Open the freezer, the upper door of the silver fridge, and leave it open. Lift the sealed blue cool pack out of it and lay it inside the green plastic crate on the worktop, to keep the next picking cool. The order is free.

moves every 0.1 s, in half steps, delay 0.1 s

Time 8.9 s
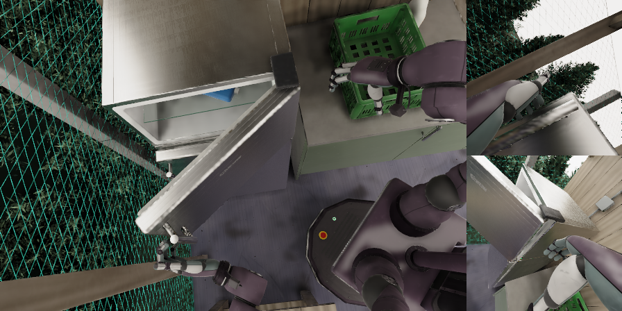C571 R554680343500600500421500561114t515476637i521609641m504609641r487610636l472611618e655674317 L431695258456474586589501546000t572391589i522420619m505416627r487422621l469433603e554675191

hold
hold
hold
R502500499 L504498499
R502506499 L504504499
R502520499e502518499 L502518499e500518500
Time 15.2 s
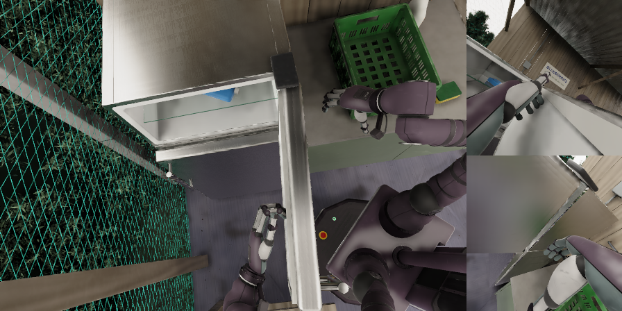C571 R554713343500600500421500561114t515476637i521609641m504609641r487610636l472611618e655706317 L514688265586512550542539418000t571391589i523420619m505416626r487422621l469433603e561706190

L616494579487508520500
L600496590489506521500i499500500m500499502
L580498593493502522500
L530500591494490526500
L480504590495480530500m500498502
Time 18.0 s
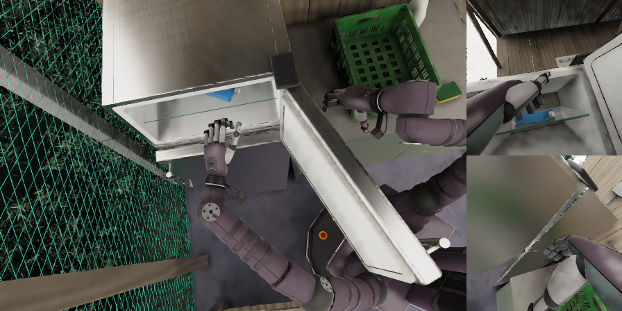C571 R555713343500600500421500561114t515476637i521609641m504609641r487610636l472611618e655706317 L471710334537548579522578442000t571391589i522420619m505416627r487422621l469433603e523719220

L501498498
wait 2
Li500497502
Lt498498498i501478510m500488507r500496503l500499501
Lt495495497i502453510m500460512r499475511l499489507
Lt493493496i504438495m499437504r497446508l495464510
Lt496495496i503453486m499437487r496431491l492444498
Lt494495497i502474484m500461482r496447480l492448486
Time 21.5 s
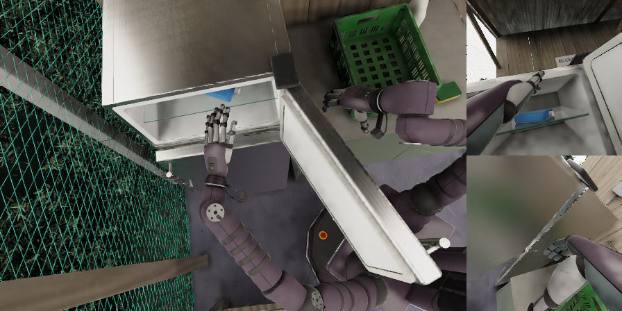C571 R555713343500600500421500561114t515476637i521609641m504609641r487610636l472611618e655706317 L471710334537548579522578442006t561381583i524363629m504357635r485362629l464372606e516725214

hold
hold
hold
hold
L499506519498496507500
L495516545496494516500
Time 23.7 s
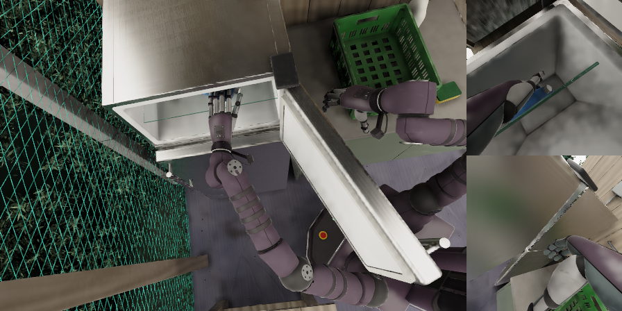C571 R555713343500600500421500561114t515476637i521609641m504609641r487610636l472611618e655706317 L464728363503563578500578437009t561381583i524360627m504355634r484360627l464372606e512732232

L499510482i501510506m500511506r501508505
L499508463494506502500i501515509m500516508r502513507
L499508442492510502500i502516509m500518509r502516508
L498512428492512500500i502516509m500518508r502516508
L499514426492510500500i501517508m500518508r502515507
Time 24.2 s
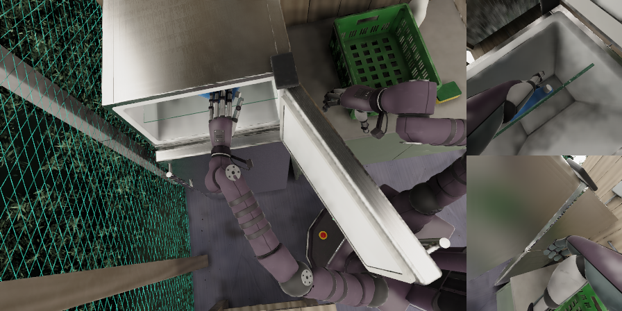C571 R555713344500600500421500561114t515476637i521609641m504609641r487610636l472611618e655706317 L464728360503562578497578438008t561381583i524361628m504356635r485362628l464372606e511731228

L499512434491508498500r502512506
L500508444489504499500i500514507m499515506r501509505
L503500462491498498500i499511506m499512505r501505503
L509486477494490500500i498507505m498509504r500501501
L514466484500480500500i498501501m497505502r499496498
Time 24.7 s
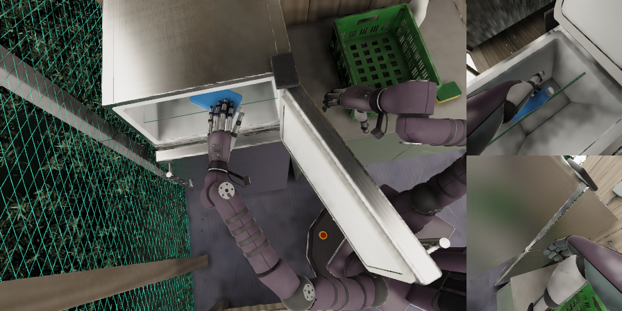C571 R555713343500600500421500561114t515476637i521609641m504609641r487610636l472611618e655706317 L464726347507564577493577437002t561381583i525368632m505361637r486367631l464372606e512729219

L523444486506476500500i498494497m497499499r498490494
L530422482515472500500i499488492m499491496r499494496
L534414479519472501500i501493495m501492496r500499499
L530424480519474501500i501499499m502496498
L525438483515480502500
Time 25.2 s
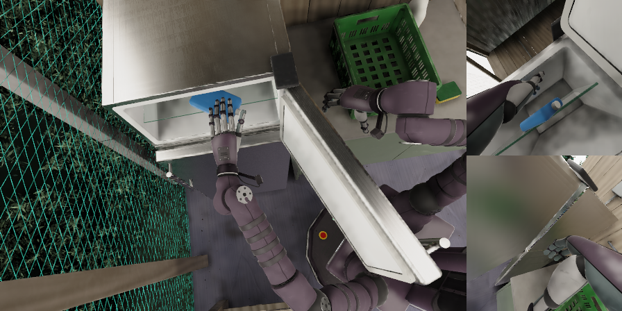C571 R555713343500600500421500561114t515476637i521609641m504609641r487610636l472611618e655706317 L467714342494558581504581442007t561381583i522361628m502358636r484361628l464372606e522720211

L516462490509488502500i501501501
L509480494504494501500
hold
hold
hold
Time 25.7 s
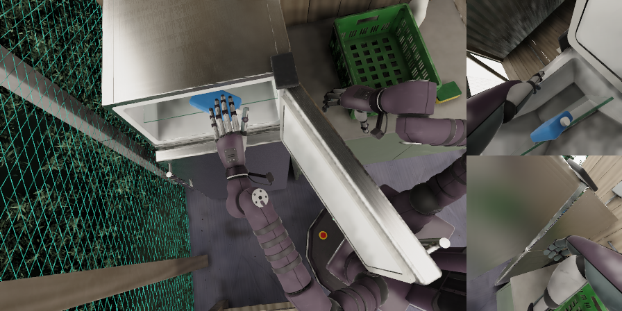C571 R555713343500600500421500561114t515476637i521609641m504609641r487610636l472611618e655706317 L470706341485553584509585448006t561381583i524363629m504358636r485362628l464372606e528716207

Li500501500
Lt513510505i499504503m500502501r500501500
Lt528540523i498513506m500510503r501505502l500501501
Lt518577544i498521509m500522505r502514505l503505505
Lt476604550i498522508m500525504r502517507l505508507
Lt430603531m500516503r502518505l506511508
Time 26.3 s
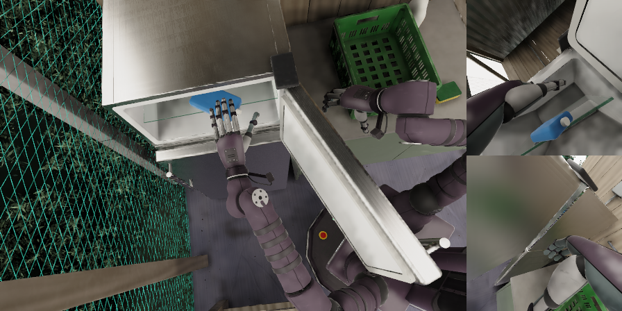C571 R555713343500600500421500561114t515476637i521609641m504609641r487610636l472611618e655706317 L470706341486553584509585448045t587438618i522381637m504375640r486372632l466375609e528716207

Lt441561512m500511500r501512503l504507505
Lt464531496r500509501l503505504
Lt488511496l501504503
Lr500502500l501505503
hold
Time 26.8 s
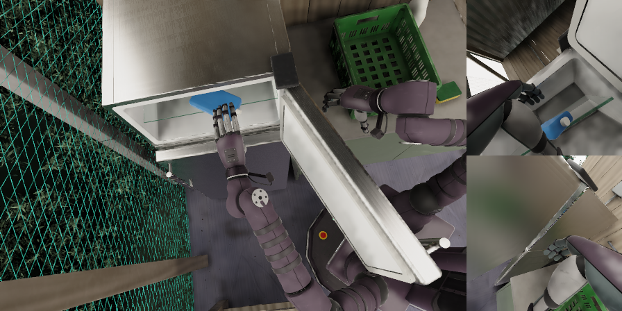C571 R555713343500600500421500561114t515476637i521609641m504609641r487610636l472611618e655706317 L470706341486553584509585448114t518522638i521390640m504390640r487389636l472386616e528716207

L502498499t499494502i500504500m500504500r500504500l501504502
L501500510505496503500t499481502i500513500m500512500r500512500l501511503
L500504523512488505500i500513500m500512500l500516502
L499510537519480508500t500487500i500512500m500512500r500511500l500514501
L499514546523474509500t500489500i500513500m500512500r500511500l500511500
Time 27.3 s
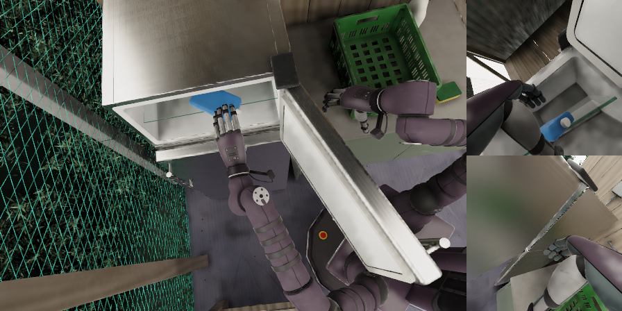C571 R555713343500600500421500561114t515476637i521609641m504609641r487610636l472611618e655706317 L470706343481549585509587452089t515506640i521403640m504402640r487401636l472403621e527717207

L499520550525474508500t500489500i500512500m500512500r500512500l500512500
L494524549527474509500t500496500i500512500m500512500r500512500l500510500
L491528544532478510500t500498500i500505500m500505500r500510500l500504500
L487528536535480514500t500498500i500505500m500505500r500505500l500502500e381638529
L486522526532486512500t500498500m500503500r500503500e403630533
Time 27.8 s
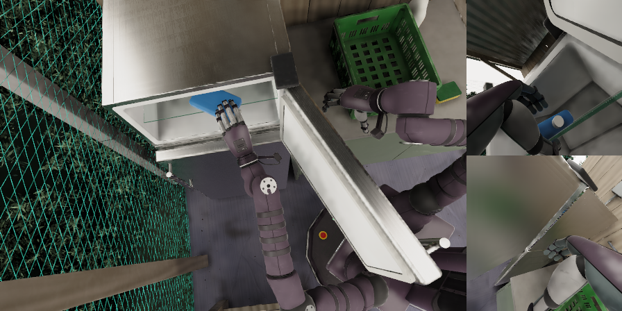C571 R555713343500600500421500561114t515476637i521609641m504609641r487610636l472611618e655706317 L467711354463531588511595471063t515497640i521419640m504418641r487419636l472417621e512730209

L492514517525488510500t500501500i500501500m500501500e432606532
L496508507516494506500t500492500i500505499m500503499e458572523
L501504502509496504500t500499500i500501500m500501500e480538511
Lt500492500i500505500m500503500
Lt500503500i500498501m500500501
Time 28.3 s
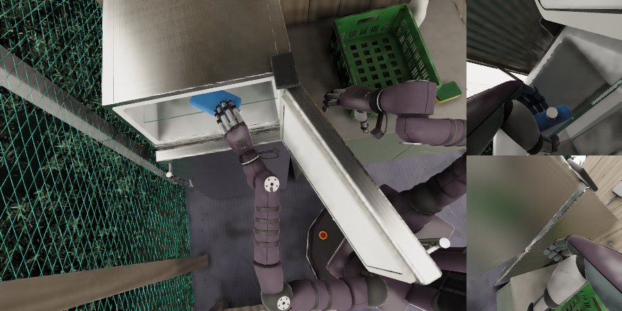C571 R555713343500600500421500561114t515476637i521609641m504609641r487610636l472611618e655706317 L465713357456516588507599486053t515491640i521424640m504422640r487421636l472418621e498750214

Lt500503500
Lm500499500
L502498499t500496500i500505500m500506500r500505500l500505500
Lt500495500m500506500
Li500506500m500505500r500506500l500505500
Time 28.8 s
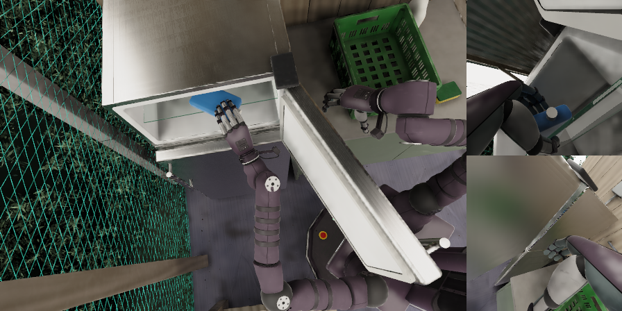C571 R555713343500600500421500561114t515476637i521609641m504609641r487610636l472611618e655706317 L465713357456515588507599486051t515491640i521425641m504425641r487423636l472421621e498750214

Li500506500m500506500r500506500l500505500
Li500506500r500506500l500505500
Lt500499500i500506500m500505500r500506500l500505500
Lt500497500i500506500m500506500r500506500l500505500
Lt500496500i500506500m500506500r500506500l500505500
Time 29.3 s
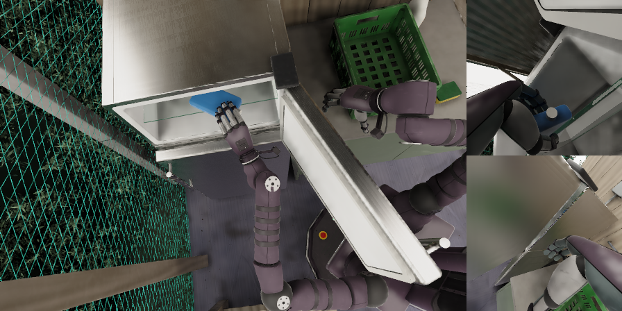C571 R555713343500600500421500561114t515476637i521609641m504609641r487610636l472611618e655706317 L465713357456515588507599486039t515488640i521435641m504433641r487433636l473429621e498750215

Lt500495500i500503500m500506500r500506500l500505500
Lt500495500i500500499m500500499r500506500l500505500
L502500499t500495500r500506500l500505500
Lt500499500r500500499l500505500
Lt501488498i500508498m500505499r501504498l500505500
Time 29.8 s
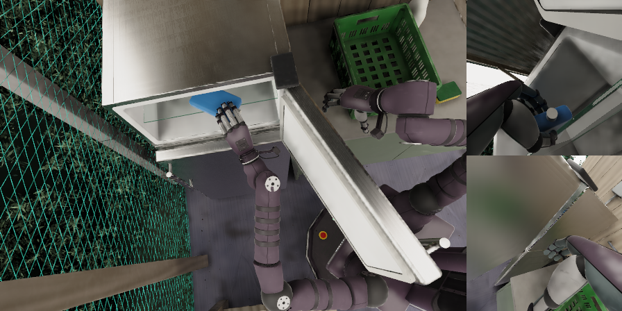C571 R555713343500600500421500561114t515476637i521609641m504609641r487610636l472611618e655706317 L465713357456515588506599486031t515483640i521437640m504436640r487439637l473437621e498750215

Lt502473493i499516495m500510497r501506498
Lt503461487i498522492m501513496r501506498
Lr501507498
L503494497502500499500t504461486i499522491m501513495l500502500
L506484492507502502500i499522492m500513495
L512470484514502505500l500503499
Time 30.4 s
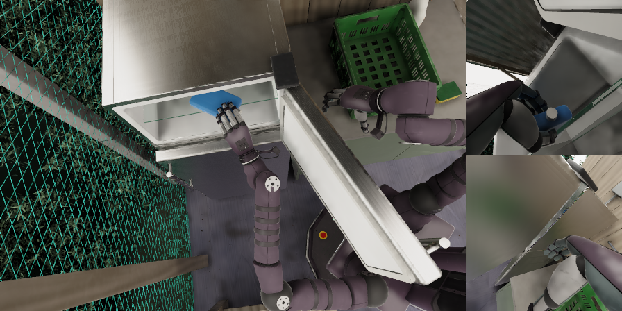C571 R555713343500600500421500561114t515476637i521609641m504609641r487610636l472611618e655706317 L465712357456514588506599487026t515480640i521439640m505439640r488439636l472441621e498750215

L521454470521504511500
L532448448526508512500
L544452422525512510500t499462487i499524490r500505498l500501500e476570457
L552462400520516505500e487554427
L557472386510520499500t496463487i499526489e505526400
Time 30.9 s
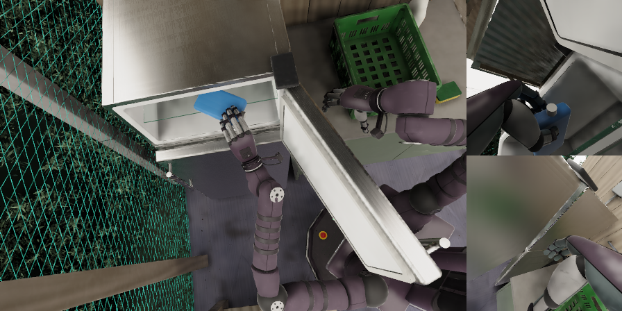C571 R555713344500600500421500561114t515476637i521609641m504609641r487610636l472611618e655706317 L470705350459500591501600500025t521478639i520437642m504440641r488443636l472444620e494759211

L560486381498524494500e525498380
L558506388489530488500t495463487r500503499
L553526402482534488500
L541546425480536487500
L527558445479538489500t494463487
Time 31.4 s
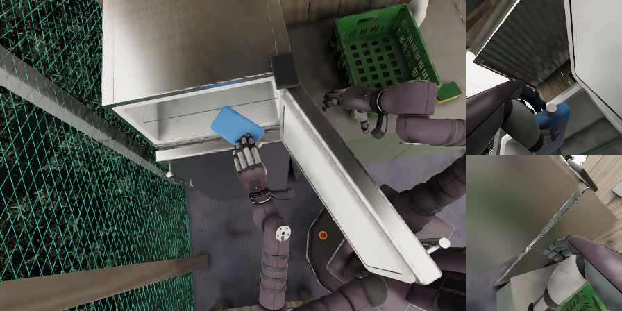C571 R555713343500600500421500561114t515476637i521609641m504609641r487610636l472611618e655706317 L483705325479505598507600497025t520479639i519437642m504440641r487443636l472444620e499760186

L513562464480540493500
L505558470479542497500
L499554471479544499500
L496550470482544501500t494463487m501513494
L496550470482544503500
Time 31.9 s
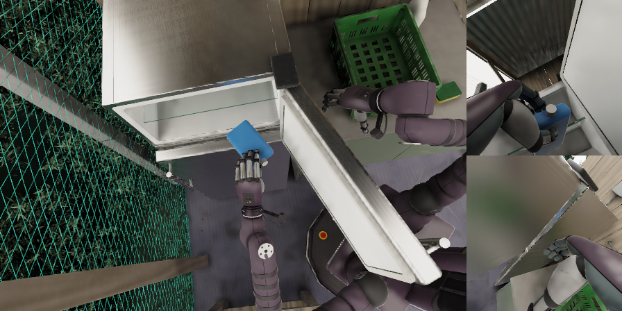C571 R554713343500600500421500561114t515476637i521609641m504609641r487610636l472611618e655706317 L486717317506520598508598480025t518479639i519438642m503440641r487442636l472444620e502763175

L498554469485542504500
L501556471485542504500
L503558470484544502500
L506560474484544502500
L510564475486544502500t494463487i501525489
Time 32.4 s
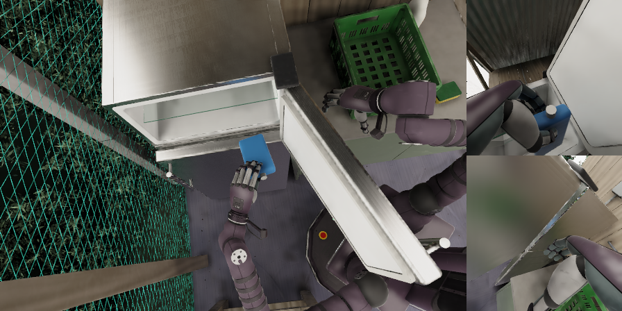C571 R554713343500600500421500561114t515476637i521609641m504609641r487610636l472611618e655706317 L487731310538533586496594466025t517479639i519438641m504440641r487442636l472444620e499770178

L515566479488544501500
L521572484490546501500
L527576491490546501500i497520490m501512494
L534584497491546498500
L545590505494544493500
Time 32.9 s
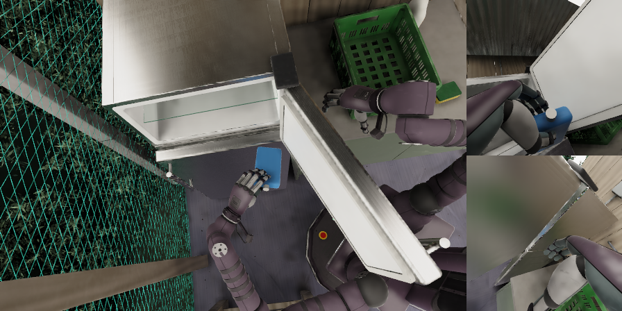C571 R554713343500600500421500561114t515476637i521609641m504609641r487610636l472611618e655706317 L492748305564541566483590460026t513482639i521441640m504440641r487440637l472442621e494778186

L557596512499544490500t499460486l500503499
L570598521503544487500
L578596531507540486500
L586590544508536483500
L590584551510530483500
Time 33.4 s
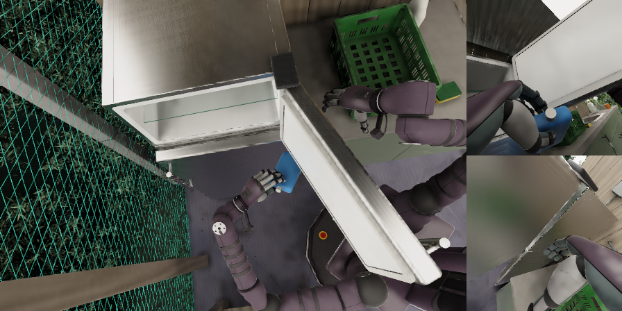C571 R554713343500600500421500561114t515476637i521609641m504609641r487610636l472611618e655706317 L504767307582536544479591465026t513481639i520441640m504440641r487441637l472443620e490793198

L597576555511524480500
L603566556511518480500t500460486r501505499
L611552554511512480500e514584554
R511504501 L617534552512508482500
R528518505496498501500 L621512551512504482500
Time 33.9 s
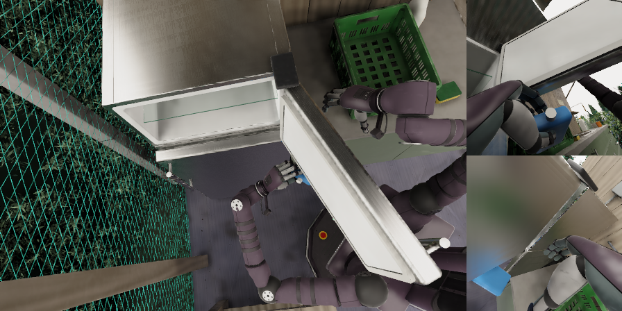C571 R555713343500600500421500561114t515476637i521609641m504609641r487610636l472611618e655706317 L528783319593520530487596476026t513481639i520441640m504440641r487441637l472443620e491810211

R551538514494494500500 L621490551511502485500
R574562522489492499500 L620468549511498487500
R589582526487490499500 L615452545509494487500
R593594525487492499500 L609438540509492487500t501460487
R593600523490492501500 L606428534509490487500
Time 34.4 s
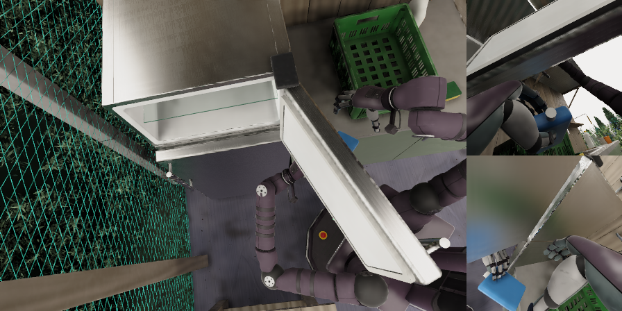C571 R565722346501600495418503558114t515476637i521609641m504609641r487610636l472611618e667710318 L551780329595509531496598482026t513481639i520441640m504440641r487441637l472443620e494820222

R586604519490494501500 L603420531510488489500
R576604513492494500500 L596420527510486489500
R560592507494496500500 L582430520508488490500t500460486l501501500
R539570500496496499500 L559446512506490492500
R520540497 L534468504
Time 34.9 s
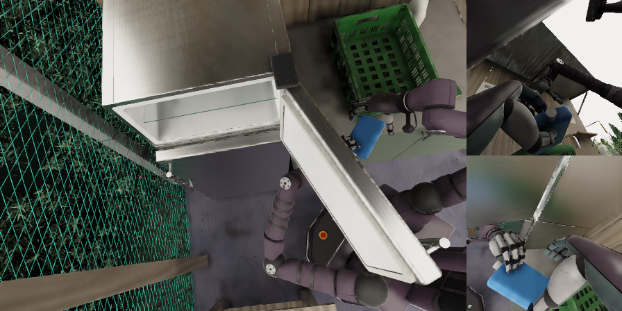C571 R584746350501599488415507553114t515476637i521609641m504609641r487610636l472611618e687721317 L574763336592500539506599488026t514481639i520440640m504441640r487441637l472443620e496820233

hold
R501502498500500500500
R501498498
hold
hold
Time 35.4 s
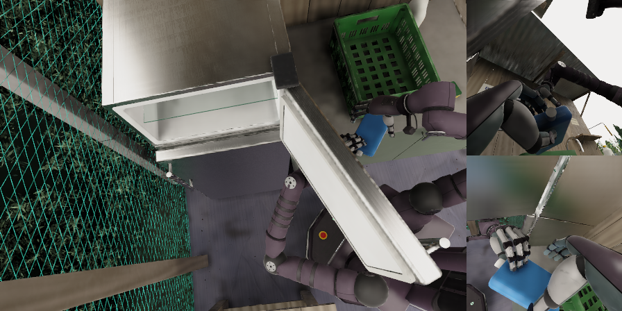C571 R585750350501599487415508552114t515476637i521609641m504609641r487610636l472611618e690723316 L577760337591498541507599489026t514481639i520440640m504440640r487441637l473443621e497821236

hold
hold
R498498494 L499496496501500498500
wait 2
L499498498
Lt501461487m500512494
hold
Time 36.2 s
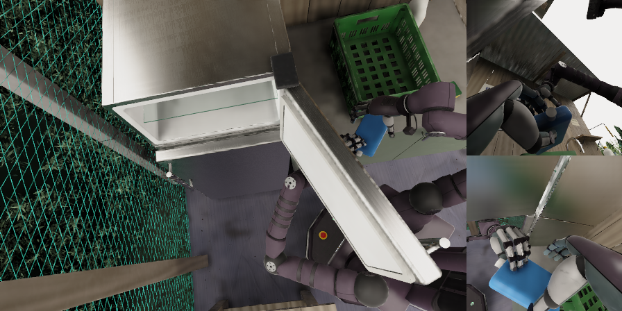C571 R585749350501599487415508552114t515476637i521609641m504609641r487610636l472611618e690723316 L576760337591498541508599489026t514481639i520440640m504440640r487441637l473443621e497821236

Rt500503501i500497500m500496500r500497500l500497501
R498516494502504493500t500504502i500495500m500495500r500495500l500496502e493496504
R496536491504508484500i500495500m500495500r500495500l500496502
R497556488506508482500t500508501i500495500m500495500r500495500l500492501
R501560489t500505501i500495500m500495500r500495500
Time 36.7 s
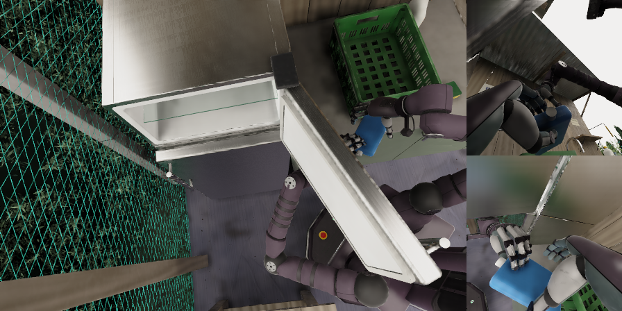C571 R585752349504599487416511554111t515479639i521605641m504605640r488605636l472607620e689722317 L576760337591498541508599489026t515481639i520440640m504441640r487442637l473444620e497821236

R504546491t500505500i500495500m500495500r500495500
Rt500506500i500495500m500495500r500495500l500496500
Ri500495500m500495500r500495500l500495500
R501500498t500505500i500495500m500495500r500495500l500495500
Rt500505500i500495500m500495500r500495500l500495500
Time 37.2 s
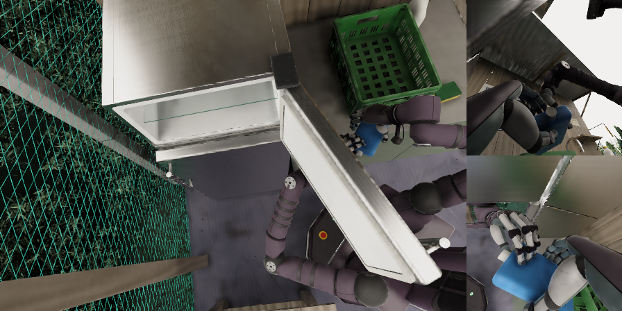C571 R585761348509599489418514556092t515490640i521596641m504597640r488597636l472597621e689722315 L576760337591498541508599489026t515481639i520440640m504441640r487442637l473444620e497821236

Rt499500500i500495500m500495500r500495500l500495500
Rt499500500i500499500m500499500r500499500l501500500
Rt500514501i500494500m500497499r500498500l500499500
Rt500532501i500486500m500494500r500497500l500499500
Rt501546497i499478498m500488498r500494500
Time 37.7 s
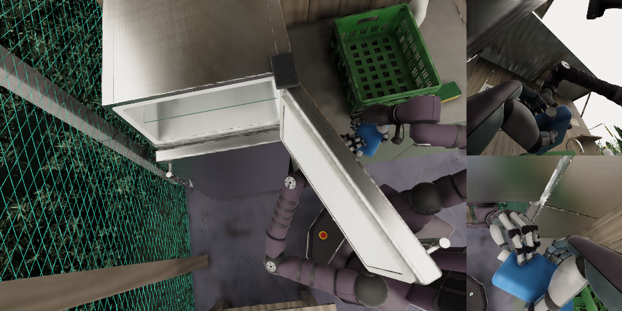C571 R585761348509599489418514556088t516490640i521593641m504593641r487594636l473593621e690722315 L576760337591498541508599489026t515481639i520440640m504441640r487442637l473444620e497821236

Ri499478498m500488499l500497501
Rt502544497i499477498m500487499l500497501
Rr501493500 L501498496t499475494i500513495m500507497r500503499l499500500
Rl500498500 Lt500496499i500502499m500501499r500501500l500501500
Rm500487498 Lt500502500i500498500m500498500r500498500l500498500
L503498497500500500500t500503500i500496500m500496500r500496500l501496500
Lt500506500i500492500m500491500r501495499l500490500
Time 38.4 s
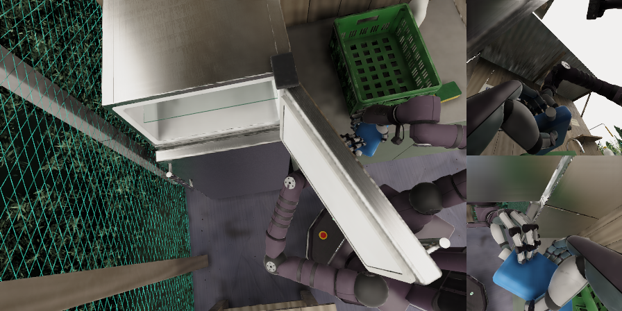C571 R585761348509599489418514556084t516494640i521592641m504593641r488595636l472590621e690722315 L576760337591497541508599489030t515484639i520438640m504439640r487441637l472443621e497821235

Lt500517499i500481500m500482500r500478499l500475500
Lt500517500i500481500m500482500l500477500
Rt499543496i500476497l500499500 Lt500510500m500487500r500484500l500483500
Lt500501500r500494500l500493500
L499498498
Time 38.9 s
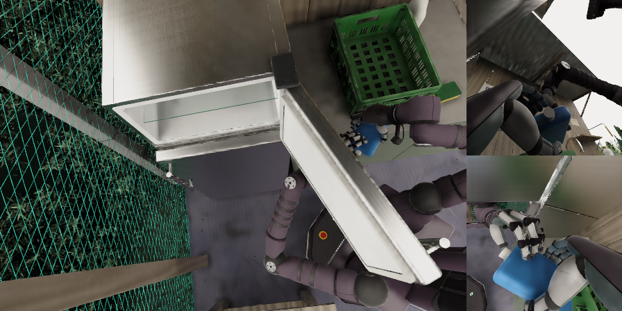C571 R585761348509599489418514556084t517494640i521592641m504593641r487594636l472590621e690722315 L576760337591498541507599489068t515501639i521417641m503419641r487418636l473416621e497821236

R509496502500502500500 L496498493
R524498514499506498500 L489498482
R545488532499510498500 L485498475
R560462555501516498500 L489498480
R565438574504518499500t498542496m501486498e509506494
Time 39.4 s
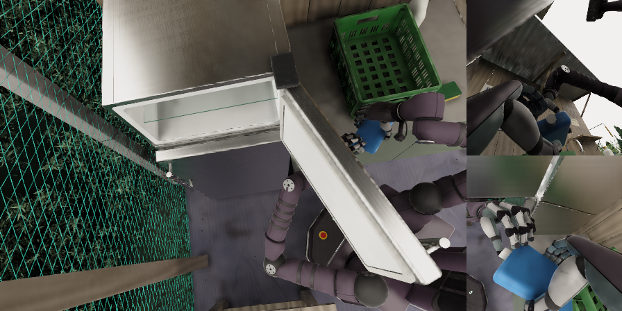C571 R588761351510599488420515558084t517494640i521592640m504594641r488595636l472590621e691723314 L575760335591498541508599489068t515500639i521416640m503417640r487416636l473413621e496821233

R555422593508520500500e496496499 L501498496
R544428606511520501500e481486505
R532442616509520502500e469476508
R528460623506520500500e461472510
R523472630506520500500e452470514
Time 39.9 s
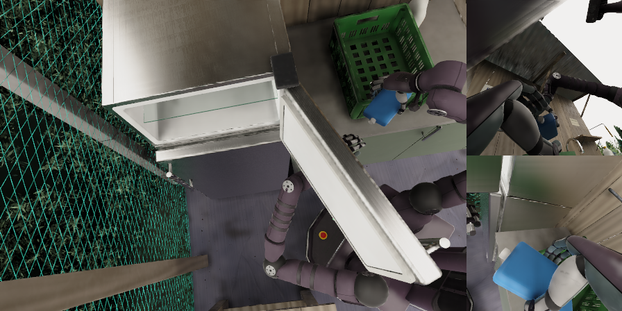C571 R600747373507599491430511571084t516494640i521592640m504594641r488595636l472590621e690722314 L574760334591498541508599489068t515500639i521416640m503417640r487416636l473413621e496821232

R522482633507522502500e447470518
R521488635507522502500
R521492635507522504500
R522500633507522504500
R524508632508524506500
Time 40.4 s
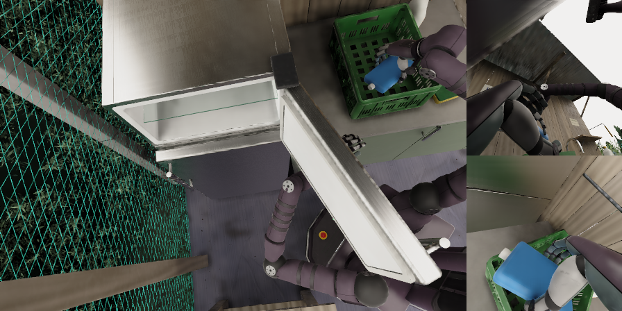C571 R604745400505600493441508580084t516494640i521592640m504594641r488595636l472590621e678715318 L574760334591498541507599489068t515500639i521416640m503417640r487416636l473413621e496821232

R525520628510524506500
R523530620512524505500
R519540596511520503500
R516538570509516504500t497542497i499476498
R510524537
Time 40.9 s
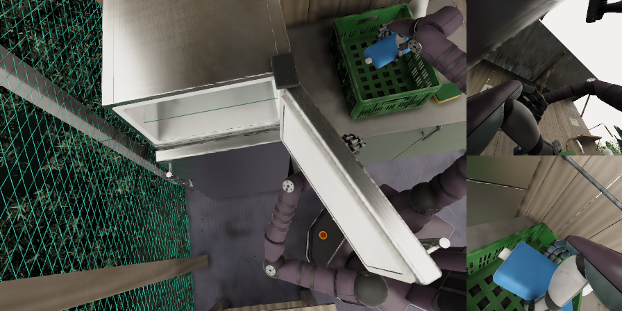C571 R610751429501600499456501590084t516494640i521592640m504594641r488595636l472590621e661710323 L574760334591498541507599489068t515500639i521416640m503417640r487416636l473413621e496821232

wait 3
Rt500543497
hold
hold
R499496496
hold
Rt501543497
hold
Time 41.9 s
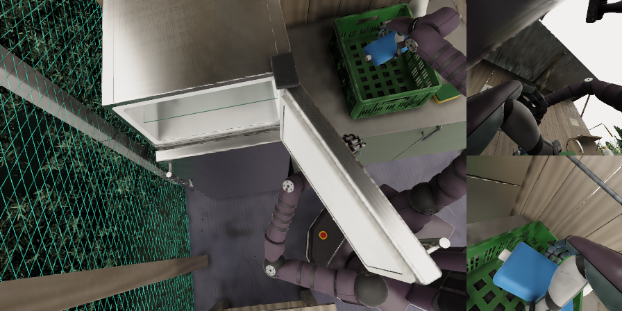C571 R610754432500600501459499591084t514494640i521592641m504593641r488595636l472590621e658709323 L574760334591498541507599489068t515500639i521416640m503417640r487416636l473413621e496821232

hold
R501516496
R501540496
R500570500
R499590504498502501500
R499604504t502543497
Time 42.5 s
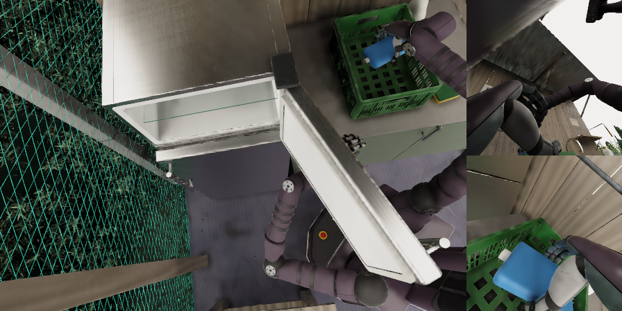C571 R610760432500600501459499591084t515494640i521592641m504593641r488595636l472590621e659709323 L574760334591498541507599489068t515500639i521416640m503417640r487416636l473413621e496821232

R501608502
R502604499500502500500
R501598496502504499500
R503586495
R502572493
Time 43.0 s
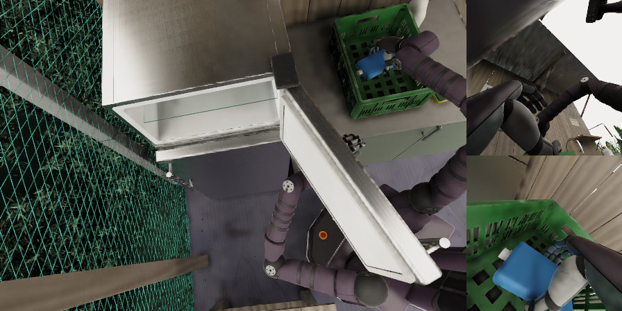C571 R610783433500600500460500592084t516494640i521592641m504593641r488595636l472589621e652708325 L574760334591498541507599489068t515500639i521416640m503417640r487416636l473413621e496821232

R503556495502502499500
R500542494
R501530496500502500500e472498505
R501520496e476498504
Re482500503
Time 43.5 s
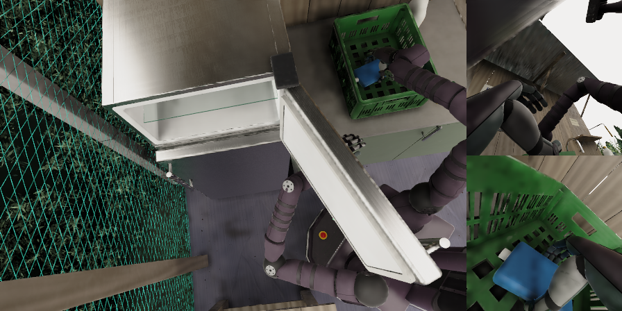C571 R611797433500600500461500592084t516494640i521592641m504593641r488595636l472589621e647708326 L574760334591498541507599489068t515500639i521416640m503417640r487416636l473413621e496821232

R500506494500502500500
hold
hold
R502504493
hold
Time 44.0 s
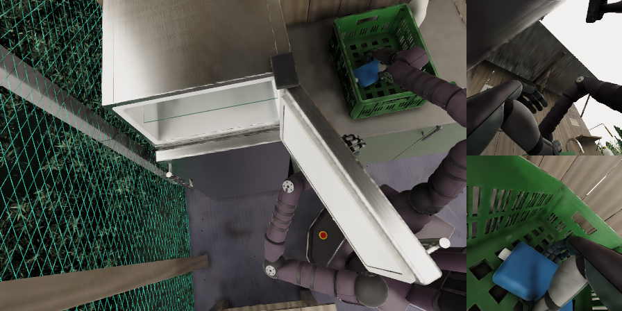C571 R610797433500600502462498593084t516493640i521592641m504593640r488594636l472589621e646708326 L574760334591498541508599489068t515500639i521416640m503417640r487416636l473413621e496821232

R501496498500500500500t499543497m500487499l500501500
hold
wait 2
R501494498500500500500
hold
hold
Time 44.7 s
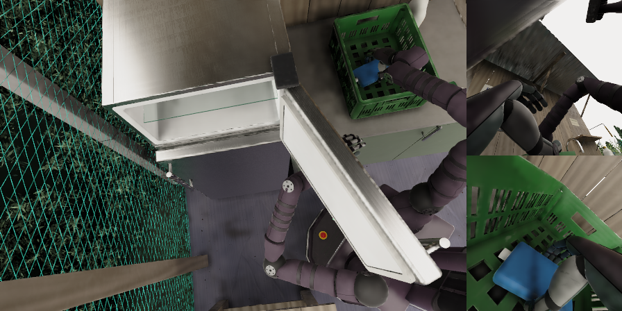C571 R610797434500600503462497593084t516494640i521592641m504593641r488594636l472590621e646708326 L574760334591498541507599489068t515500639i521416640m503417640r487416636l473413621e496821232

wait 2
R499498496t499522501i500488500m500493500r500497500
Rt501500500i500500501m500499500r500499500
Rt500498500i500502500m500502500r500502500l500502500
Rt500497501i500504500m500504500r500505500l500503500
R501498496t500493501i500511500m500510500r500510500l500515500
Rt500492500l500520497
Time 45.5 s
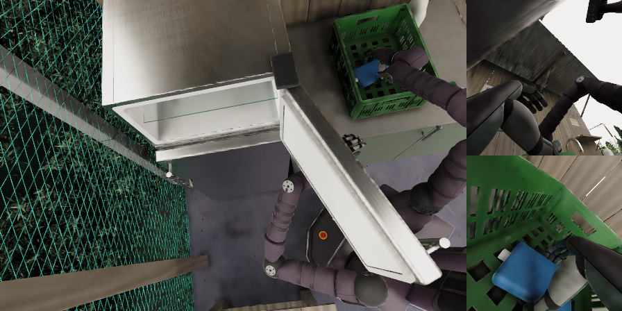C571 R610797434500600503462497593090t516490640i521594641m504595641r488597636l472592621e646708326 L574760334591498541507599489068t515500639i521416640m503417640r487416636l473413621e496821232

Rt499494499r500504500l500513498
Rt499497499i500501499l500501500
R503488495496500499500
R502470493492498500500
R502440493492496500500
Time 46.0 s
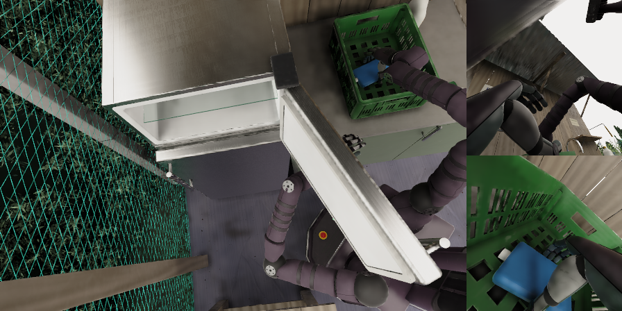C571 R610797433500600502462498593108t515481639i521603640m504604641r488604636l472607620e646708326 L574760334591498541507599489068t515500639i521416640m503417640r487416636l473413621e496821232

R501404496494494500500l500499501
R499378496496494501500
R501364496l501500500
R500360494500496500500l500501500
R503362489
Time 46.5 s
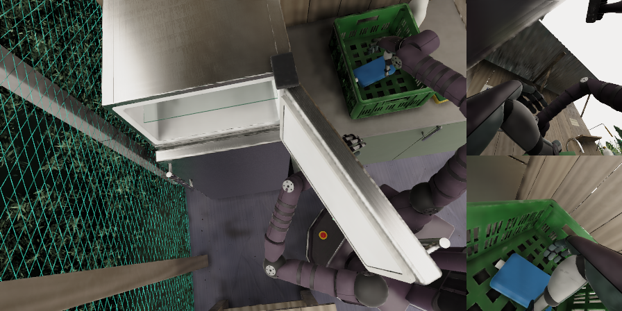C571 R610778433500600498459502591108t515481639i521604640m504604641r488604636l472606621e653708325 L574760334591498541508599489068t515500639i521416640m503417640r487416636l473413621e496821232

R505374472
R509392446
R514418428
R516442426
R514464443
